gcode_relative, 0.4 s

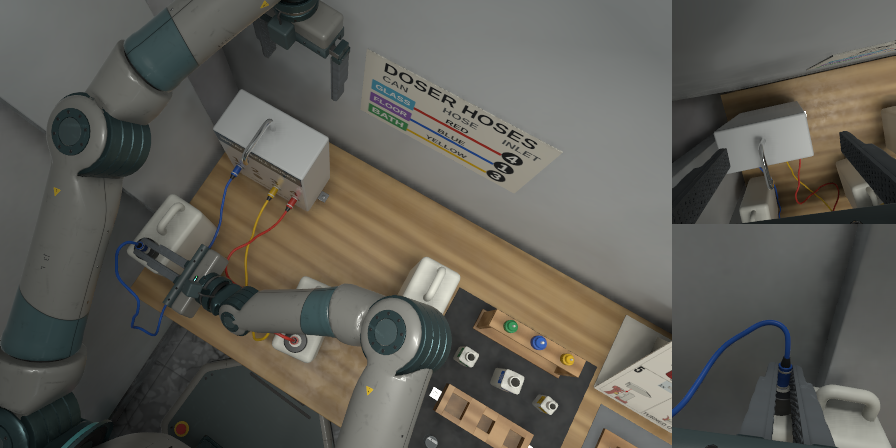R 357 361 1023, -8 96 -27, 100 8 0, 15. L 753 242 1263, 0 0 -100, 0 -100 0, 128. Camera 422 -56 2000, 20 13 -97, 57 -82 0

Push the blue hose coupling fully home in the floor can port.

T1 G91 G1 X0.3 Y-0.9 Z2.1 A0.0 B0.0 C0.0 S0.0
T2 G91 G1 X-0.1 Y0.2 Z0.0
